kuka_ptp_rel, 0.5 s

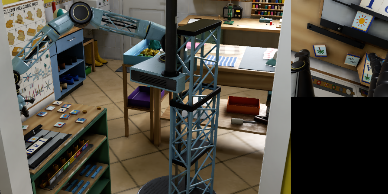R joints -41 68 24 66 -34 55 -49, 586 651 88, 6 -9 -99, -52 85 -10, 152, tips 0 -92 176, 30 123 158, 0 90 178, -30 125 157. Torso joints 688. Base. Camera -979 1643 978, 55 -74 -40, -80 -59 -1

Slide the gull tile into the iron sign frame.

PTP_REL {A1 -0.38, A2 2.07, A3 -0.67, A4 -0.52, A5 -0.45, A6 -1.66, A7 0.37}
